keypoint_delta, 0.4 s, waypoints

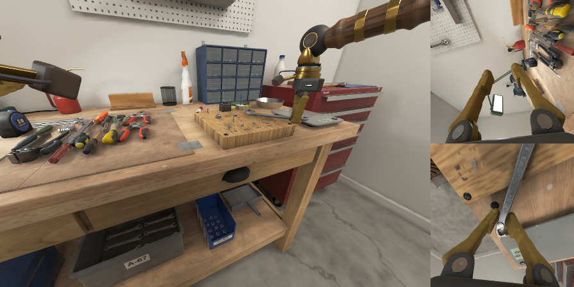R 267 135 465, 0 100 0, 26 0 96, 13. L -268 -13 196, -52 0 85, 0 100 0, 36. Camera 171, 0 44 90, 100 -1 0

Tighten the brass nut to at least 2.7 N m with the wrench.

R500500501498501492503501510 L500500500
